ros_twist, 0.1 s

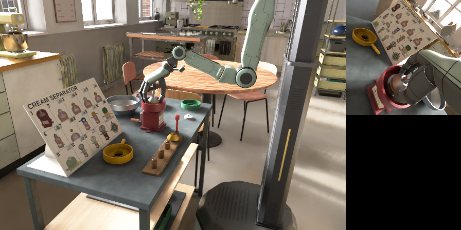R 536 142 157, 4 1 -100, 83 55 4, 51, tips 20 20 148, 31 91 150, 8 90 150, -14 51 67. Base. Camera 64 1337 599, 27 -88 -38, -95 -30 3

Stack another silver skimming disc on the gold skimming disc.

twist: {linear: {x: 0.000, y: 0.000, z: -0.008}, angular: {x: 0.00, y: 0.00, z: 0.00}}
gripper: {position: 0.036}
thumb: {thumb_x: 0.005, thumb_y: -0.027, thumb_z: 0.005}
index: {index_x: 0.003, index_y: 0.023, index_z: 0.005}
middle: {middle_x: 0.000, middle_y: 0.013, middle_z: 0.000}
ring: {ring_x: 0.000, ring_y: 0.000, ring_z: 0.000}
cmd_vel: {linear: {x: 0.000, y: 0.000}, angular: {z: 0.00}}
